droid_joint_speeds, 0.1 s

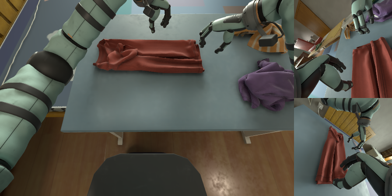R joints 53 52 -8 111 112 -111 26, 533 -206 885, 0 0 -100, 56 83 0, 36, tips 13 15 104, 18 64 105, 3 63 105. L joints 82 20 -31 77 83 -99 32, 626 -42 885, 0 0 -100, -62 79 0, 36, tips 12 -15 104, 18 -63 105, 3 -64 106. Torso joints 131. Base. Head 0 50. Camera 212 -1 1211, 40 0 -92, 0 -100 0

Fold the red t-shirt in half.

[-0.05, -0.06, 0.03, -0.09, 0.14, -0.03, -0.41, 0.56, 0.000, 0.000, 0.000, 0.000, 0.000, 0.000, 0.000, 0.000, 0.000, 0.21, -0.38, -0.14, -0.43, -0.27, 0.24, -0.02, 0.55, 0.000, 0.000, 0.000, 0.000, 0.000, 0.000, 0.000, 0.000, 0.000, 0.000, 0.000, 0.000, 0.00, 0.00, 0.00]
